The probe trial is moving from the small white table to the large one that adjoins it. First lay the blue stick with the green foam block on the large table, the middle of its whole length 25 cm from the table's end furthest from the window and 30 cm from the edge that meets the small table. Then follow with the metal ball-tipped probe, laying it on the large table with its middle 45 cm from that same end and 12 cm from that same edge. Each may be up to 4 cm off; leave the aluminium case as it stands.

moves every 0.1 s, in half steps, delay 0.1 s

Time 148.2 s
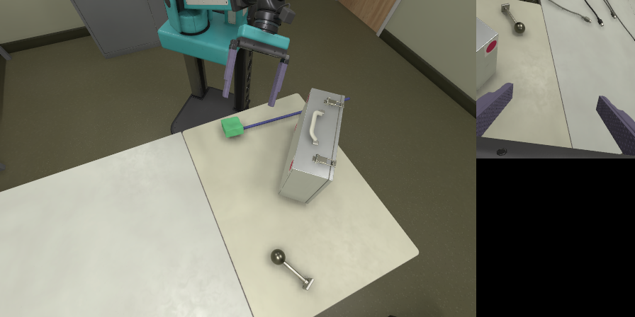C562 R511618357480575436405468493128e511575420

hold
R500494500
R500480500e500480500
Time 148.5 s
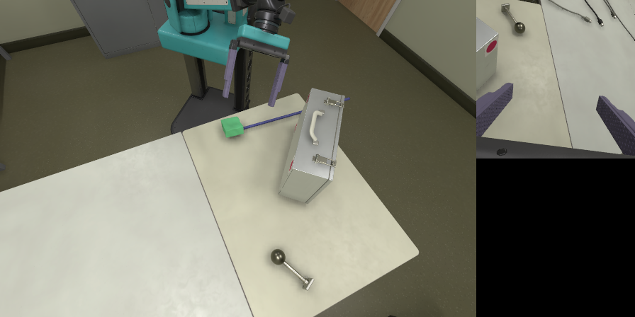C562 R511618357480575436405468493128e511575420

R500464500e500464500
R499452498e500452500
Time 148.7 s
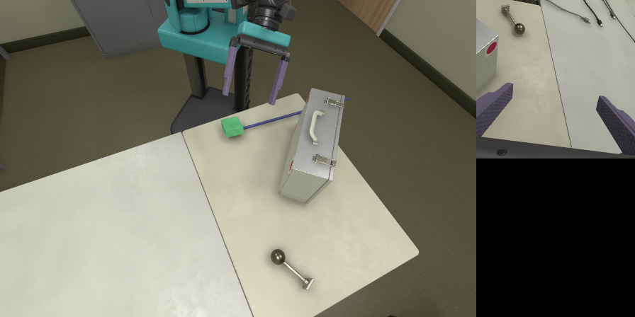C562 R511615357480575436405468493128e511574420

R499450498e500450500
R500454500e500454500
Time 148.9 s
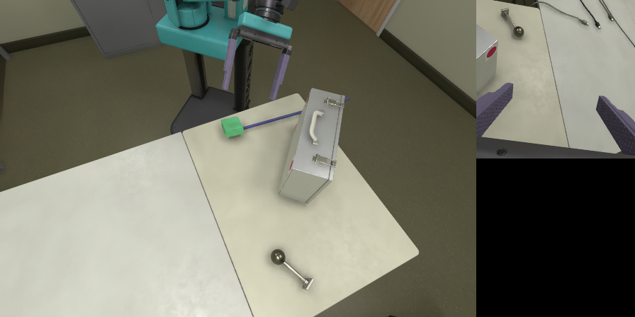C562 R511610357480575436405468493128e511569420

R500466500e501464502
R500484500
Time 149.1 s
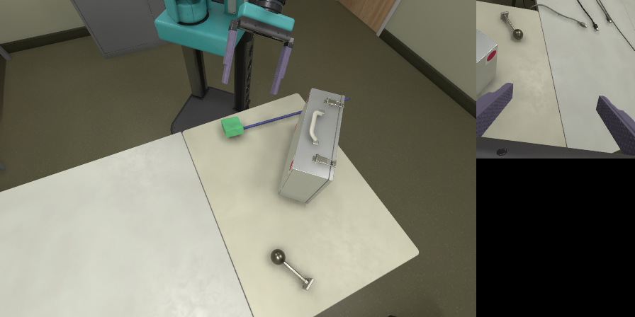C562 R511605357480575437405468493128e511564420

hold
hold
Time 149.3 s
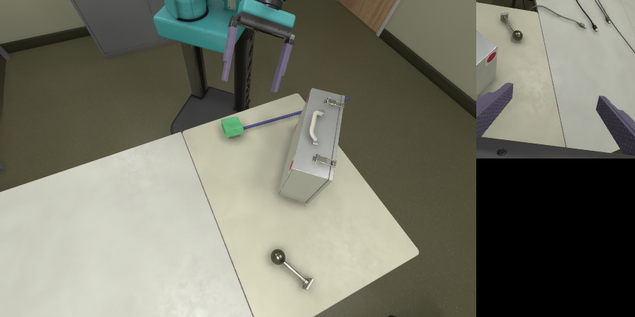C562 R511604357480575437405468493128e511561420

hold
hold
hold
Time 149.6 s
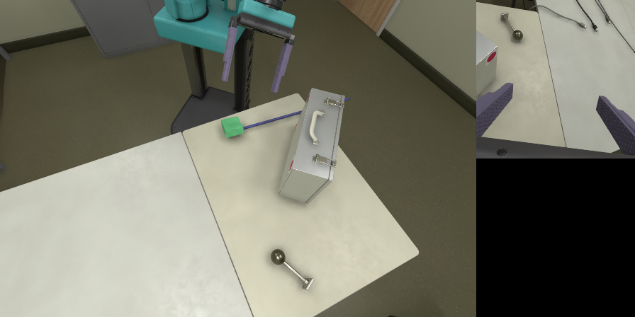C562 R511604357480575436405468493128e511561420

R507514486496502495500
R515530474492504491495
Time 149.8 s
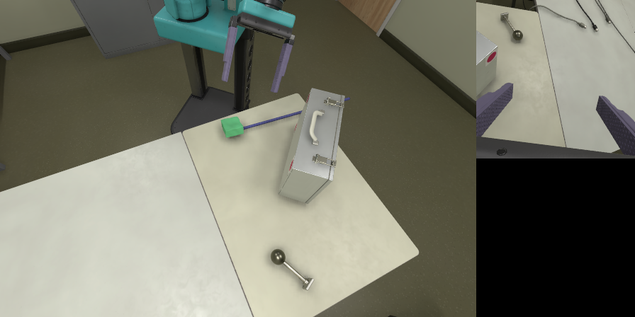C562 R511604357480574436405469493128e511561420

R523548462488506489500
R525560455486506486492
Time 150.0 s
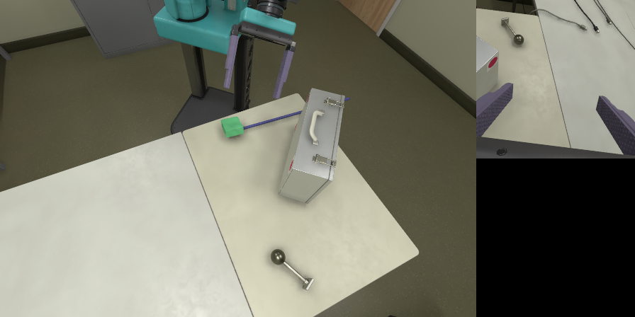C562 R513608354481573434404472496128e512565419

R526576453483508483500
R526586453482508484488
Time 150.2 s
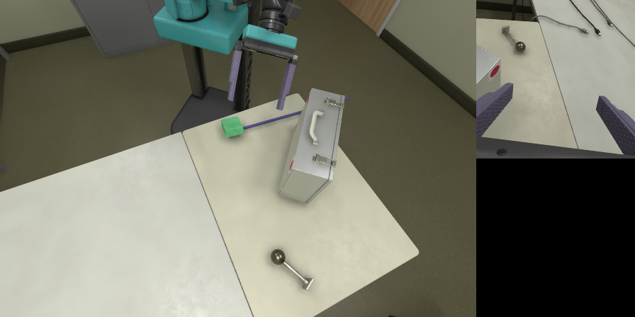C562 R516616349483570431403477500127e513571417

R524592454480508485500
R521594459480506485495
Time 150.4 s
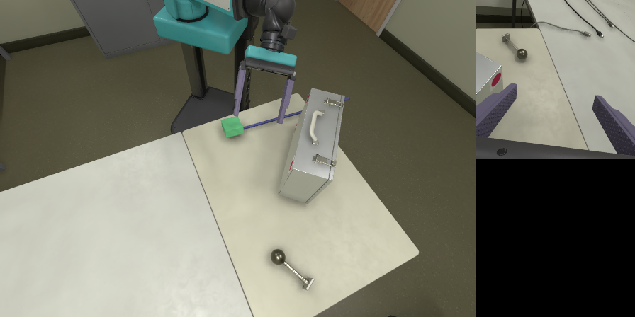C562 R518625344484566427402482505116e514580415

R517598465481502487500
R514600470481500490495
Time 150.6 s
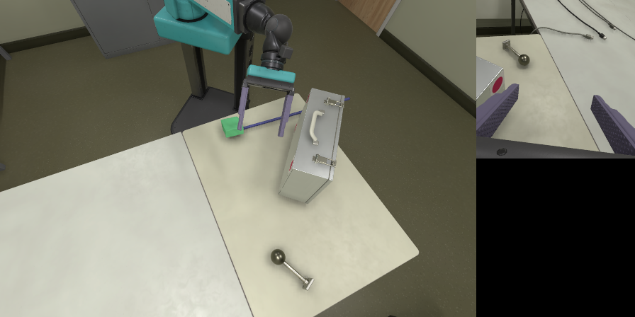C562 R520635339486561422401488508111e515591414

R512602474482496491500
R510602478484492493495
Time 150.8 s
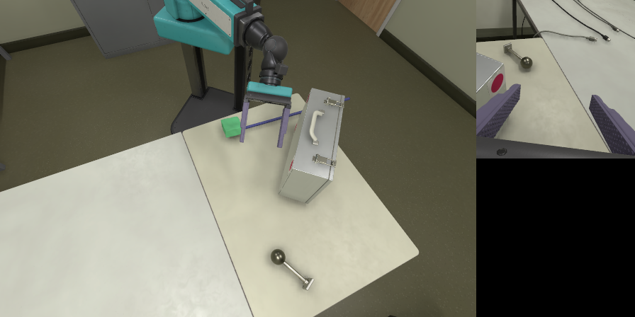C562 R522646336488556418401492509106e515603414

R507602481486488493500
R506602485488482495493
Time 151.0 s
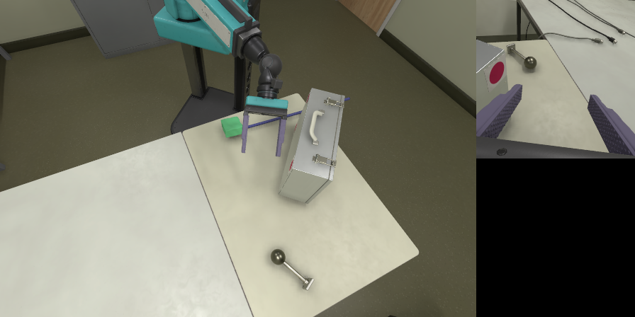C562 R522657334492551415400494506101e514614414

R505602491491474495500
R505600493493470495494
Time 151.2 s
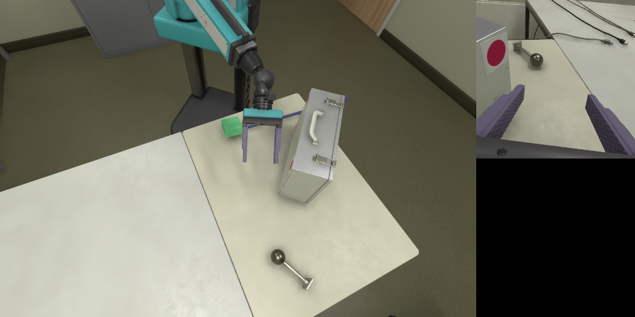C562 R523668332499547412400496499094e511625414

R507590499496466498500
R509578505499462498495
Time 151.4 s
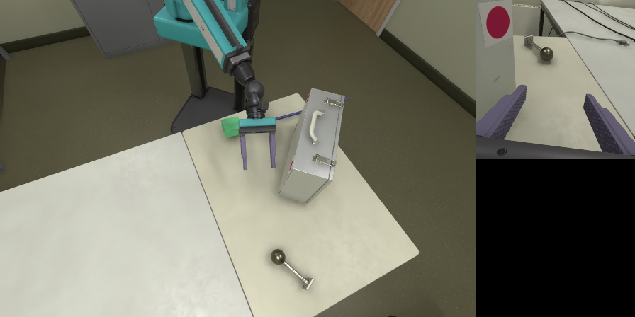C562 R524678332510545411401498488088e506635414

R512560511500462497500
R514544517500462497495
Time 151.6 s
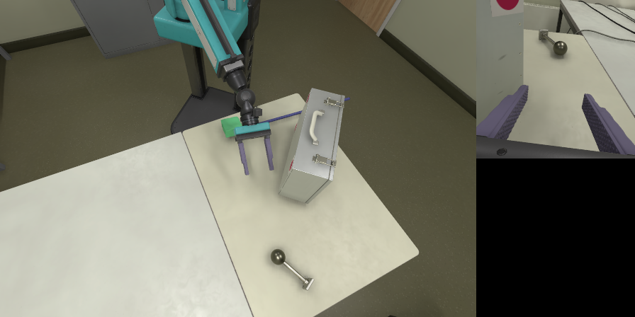C562 R525686332522545413403498474083e500643413

R518534521500462497500
R522526526500462497496
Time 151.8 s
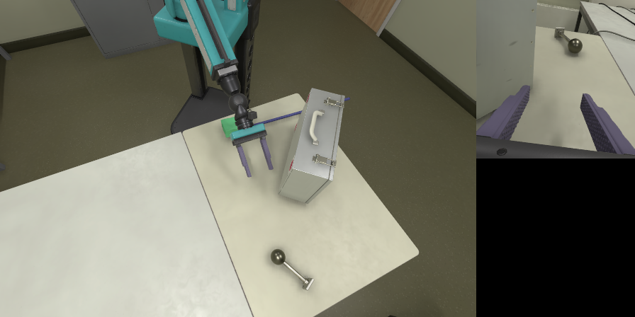C562 R527689334534544417408499461078e494647413

R524518532500462497500
R525514536502462499496
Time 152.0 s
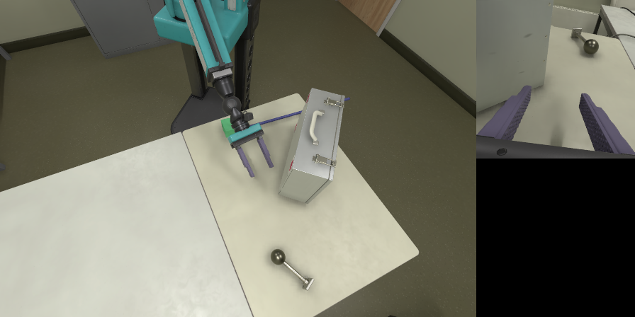C562 R529692337546544423414499449074e489649412

R528506539500462500500
R527502542500462500497
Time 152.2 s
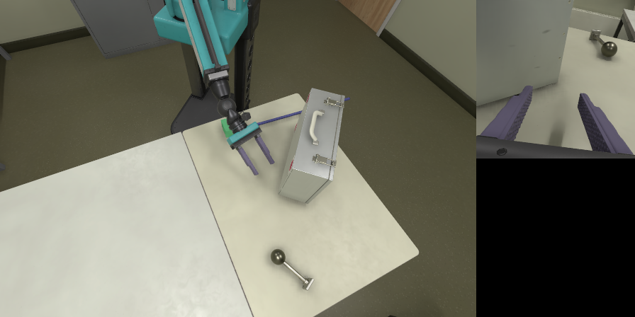C562 R532693341556544430422500437070e485651411

R528496547500462500500
R525494549502462499496
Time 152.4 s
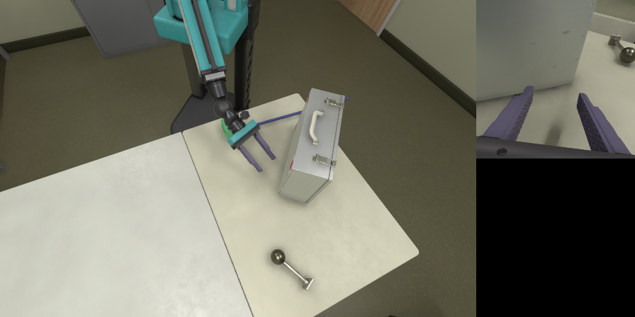C562 R535693346565544438431500427067e482651410

R526492553503462500500
R525494558501462502496
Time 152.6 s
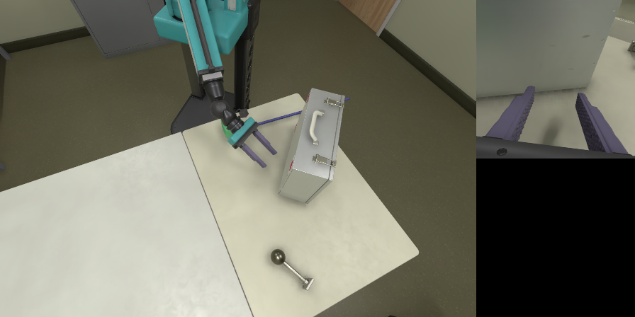C562 R537692351573544448442500418063e480650409

R524494560500462503500
R523492564501462502497
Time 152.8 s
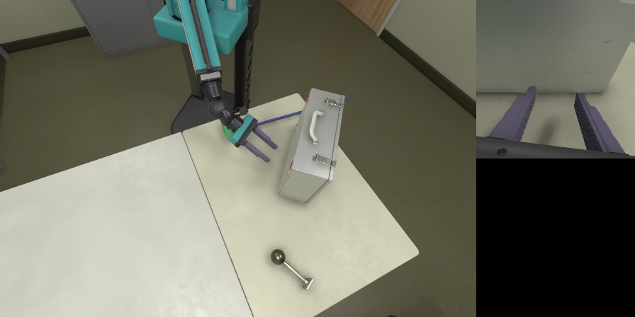C562 R540692357579544458454500411059e479649408

R521492566503462503500
R521494569502462506500
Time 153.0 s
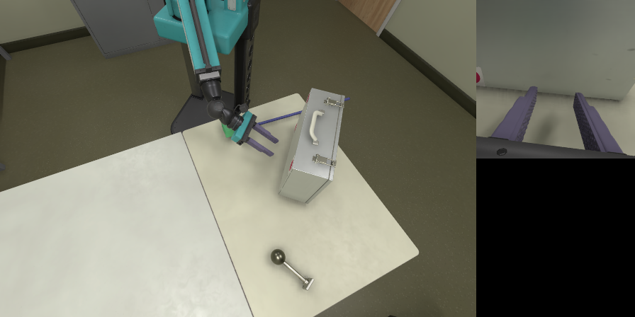C562 R543691364584545470466500406056e478648407

R521494571502462506500
R520496574502462506500
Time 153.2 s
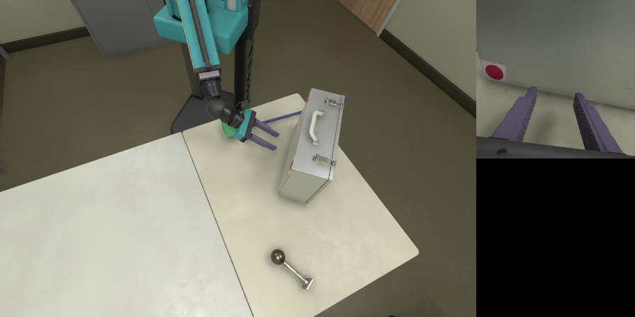C562 R545690372586548482479500402056e478647406

R523498577501462507500
R527502582501462507500
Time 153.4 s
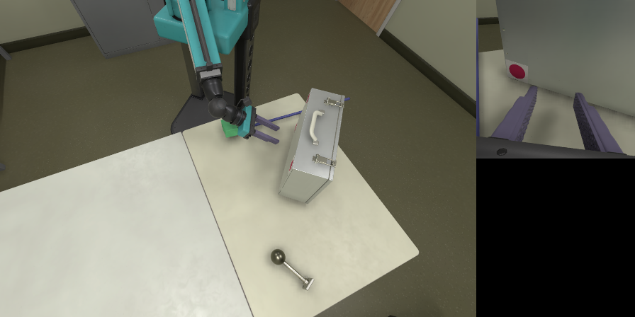C562 R547690380587550494493500400056e479645406

R532506591501462504500
R537510597501462504500
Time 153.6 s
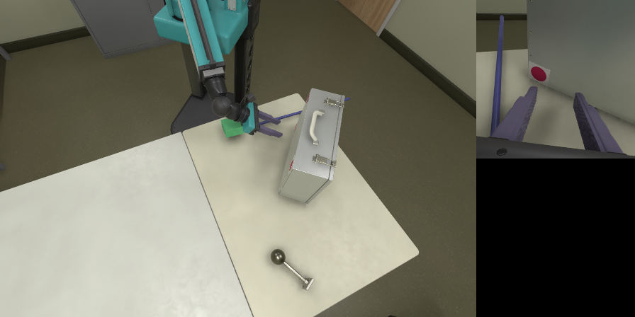C562 R550690388585552505506500400056e482644406

R544516599501466502500
R547522596502472499500
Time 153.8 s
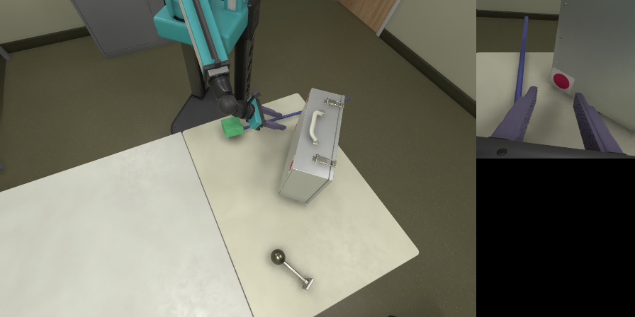C562 R554691399583553517520500402056e486644408

R544526583500480497500
R535526567501486494500
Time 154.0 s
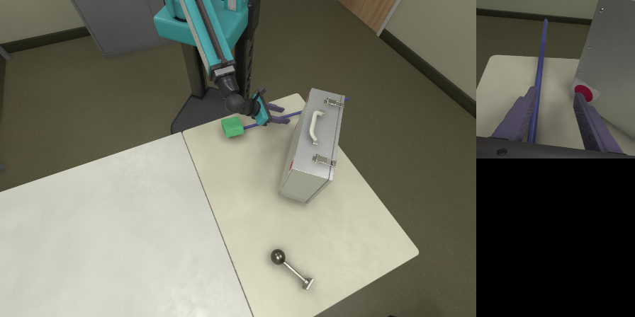C562 R559694409582552524529500404056e491646411

R526526546502492496500
R516522528
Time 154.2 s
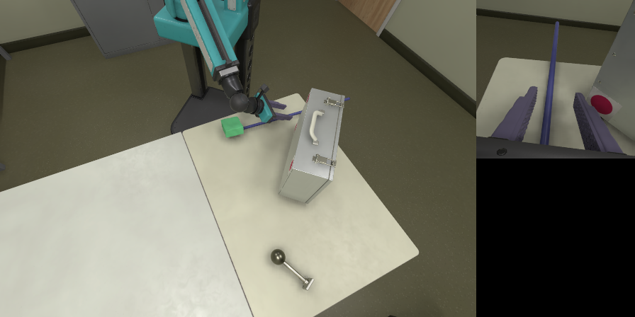C562 R563697415582551528533500405056e495649415

R506512513502498499500
R501504504
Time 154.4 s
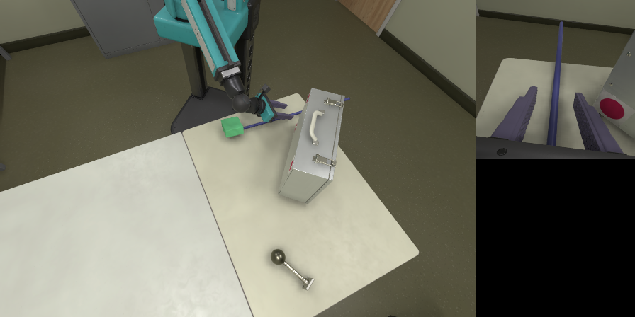C562 R564699418581550529533500406056e497652417

hold
hold
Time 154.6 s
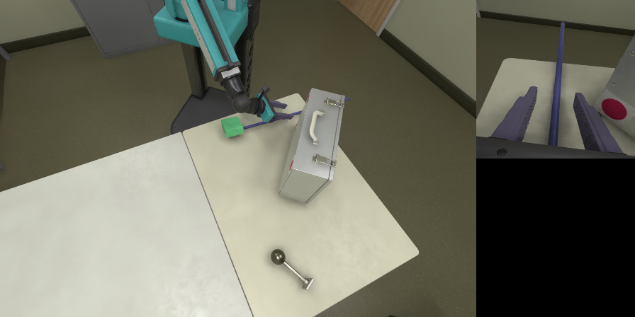C562 R564699418582550529534500406056e497652417

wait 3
R502502499
hold
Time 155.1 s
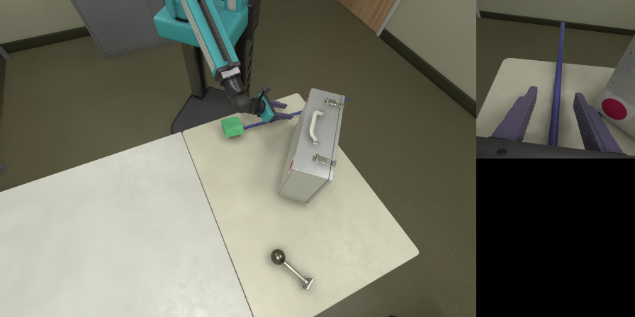C562 R564699418582550529534500406056e497652417

R500500500
hold
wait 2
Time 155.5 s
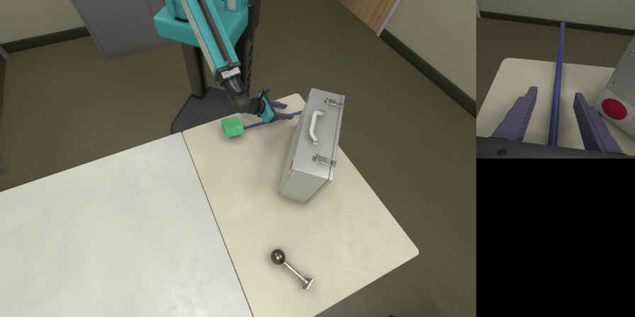C562 R564699418582550529534500406056e497653417

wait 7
R497502500
R493504498500500503500
R491504495
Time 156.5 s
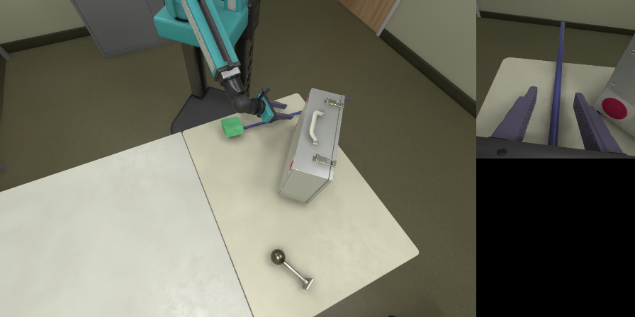C562 R564700418581550529534500406056e497653417

R491504495498500504500
R491504495
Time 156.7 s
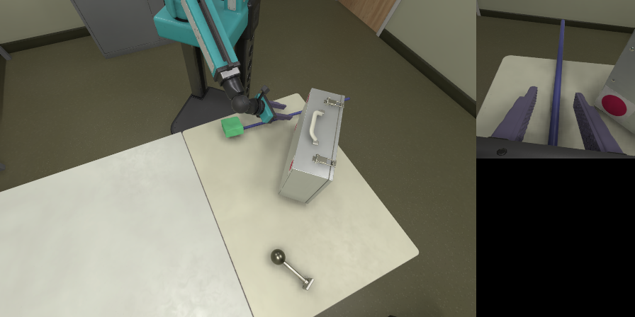C562 R563700417581551529534501406056e496652416

R491504495498500504500
R491506495
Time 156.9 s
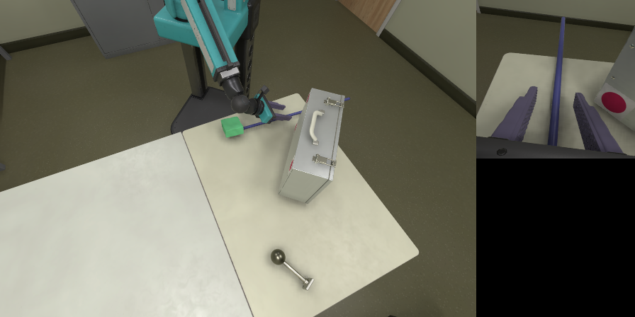C562 R562701417580552529534500406056e496652416

R489506496498500504500
R489506496
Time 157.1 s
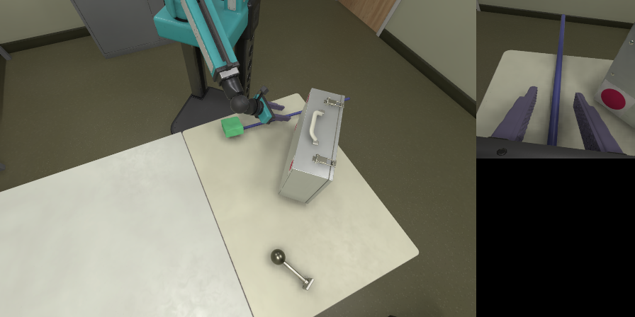C562 R561701416580553529534500406056e495652416

R491504495
R491504495500500503500
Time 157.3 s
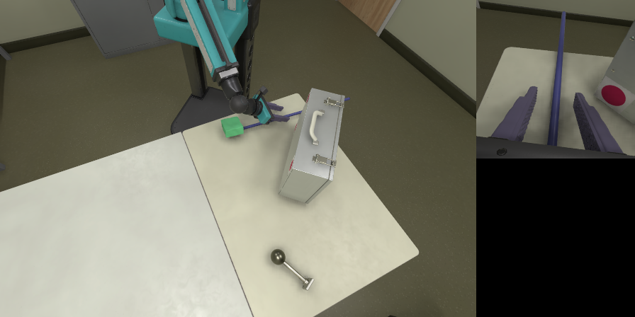C562 R560702416579554528534500406056e495652416

R491504495498500504500
R491504495498500504500
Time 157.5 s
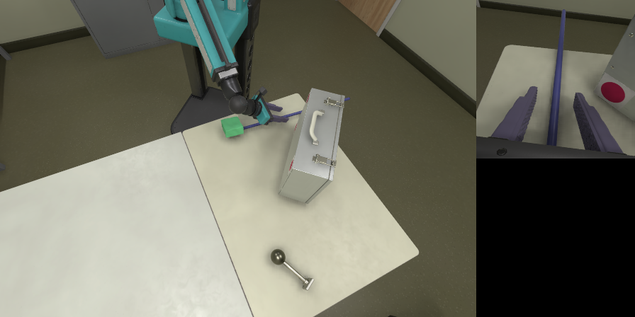C562 R559702415578555528534500406056e494652415

R491506495498500504500
R489506496
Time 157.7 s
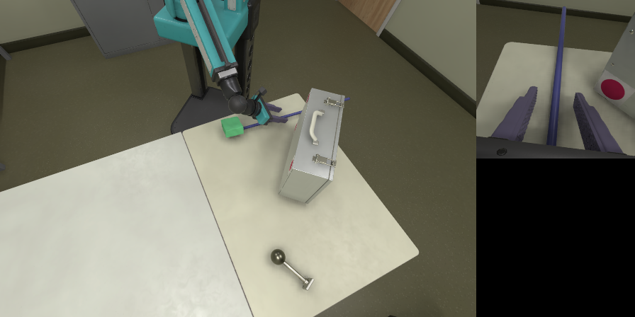C562 R558703415578557528534500406056e494652415

R492506496500500503500
R492506496
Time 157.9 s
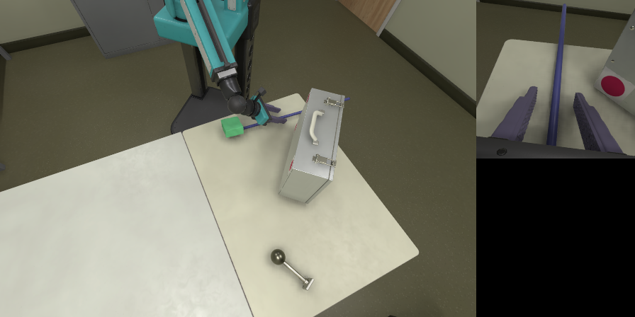C562 R557704415577557528534500406056e493652415

R495508497498500501500
R496510498498500501500
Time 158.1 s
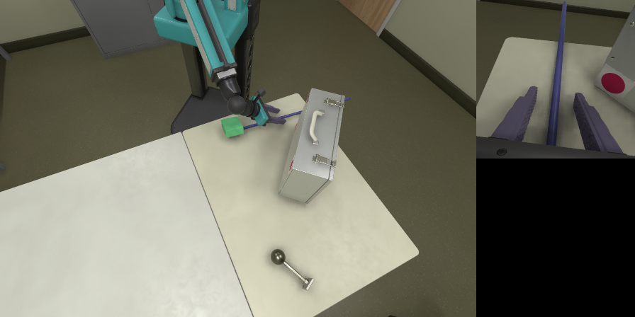C562 R556704414577558528534500406056e493652415

R497510500
R500500500500500500500
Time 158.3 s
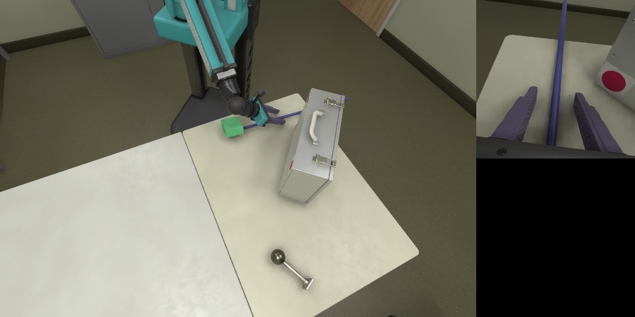C562 R556705414577558527534500406056e493652415

hold
hold
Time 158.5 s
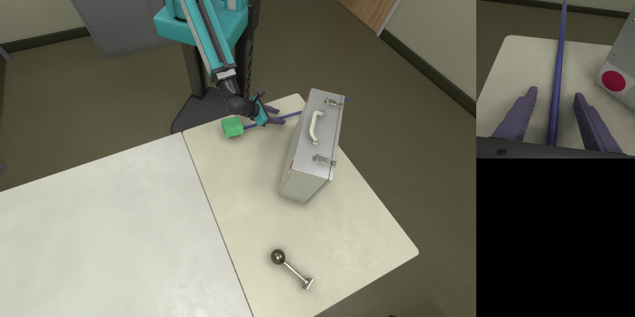C562 R556705414577558527534500406056e492652415

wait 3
R500500500498500501460
R498500501498500501460
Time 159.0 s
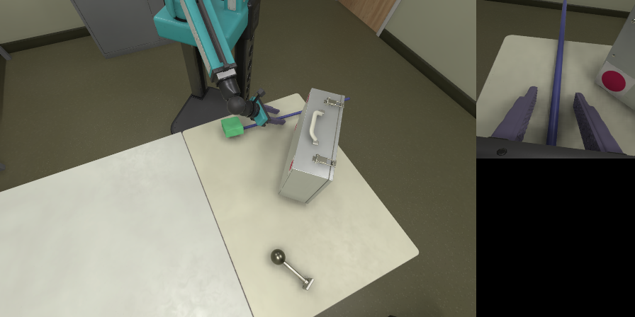C562 R556705414577558527534500406056e493652415

R497500500500500500460
hold
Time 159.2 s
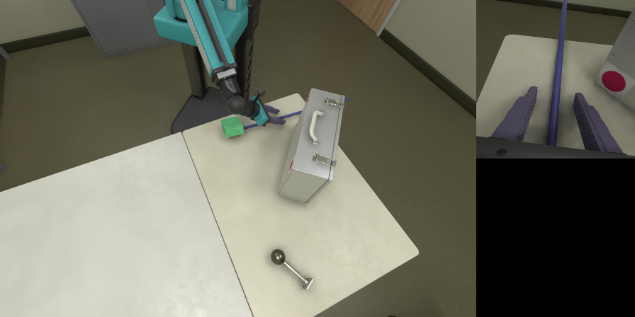C562 R556705414576559527534499406056e493652415

hold
R502500499500500500460
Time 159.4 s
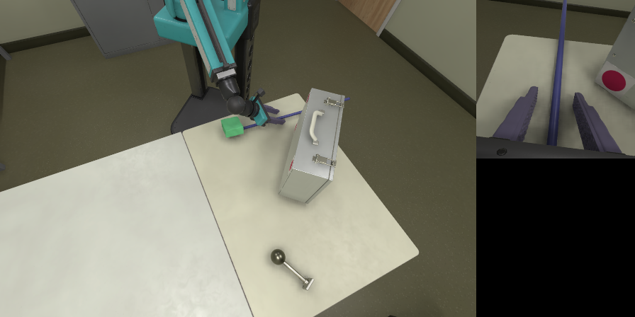C562 R555705414577558527534500406044e492652415

R502500499500498500478
hold
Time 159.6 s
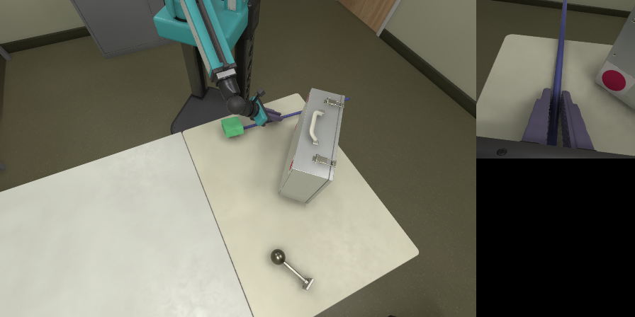C562 R556705414577558527534500406016e492652415

hold
hold
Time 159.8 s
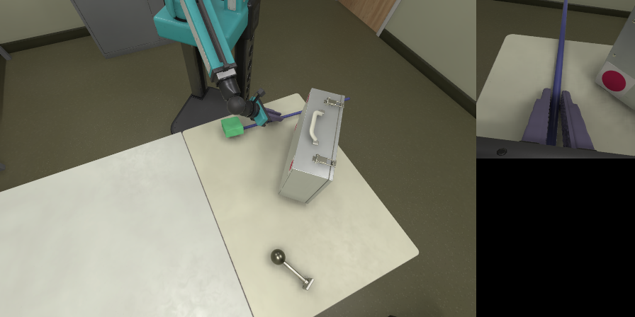C562 R556705414576558528534500406016e493652414

hold
R502494499
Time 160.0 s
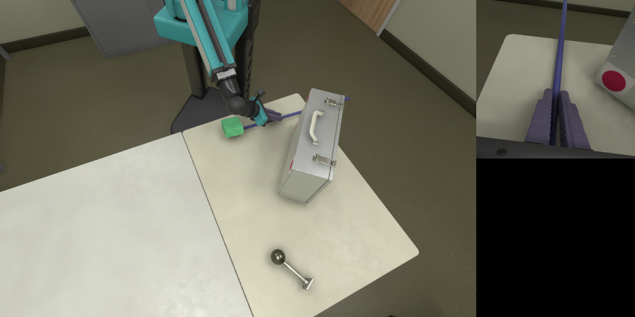C562 R556705414576558528534500406011e493652414

R503486497
R505472491
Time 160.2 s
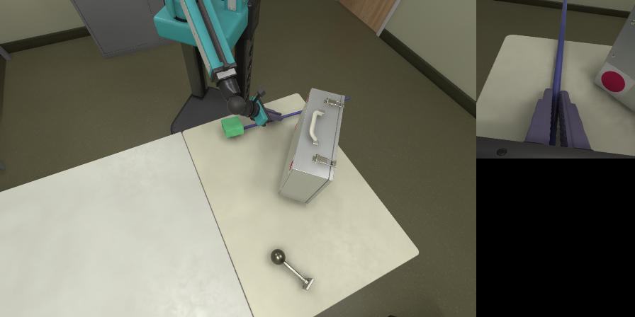C562 R556704414576558528534500406011e493652414

R507460484
R509456482
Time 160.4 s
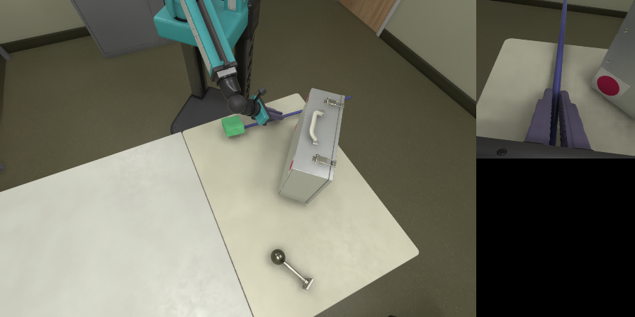C562 R556701413576559528534500406011e493650414

R509458482
R505472491
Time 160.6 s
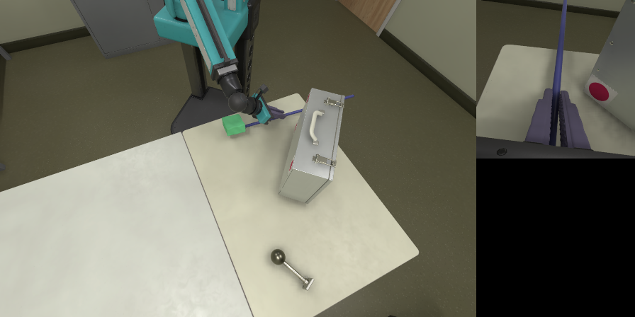C562 R557696411576559528535500406011e494646412

R502488496
hold
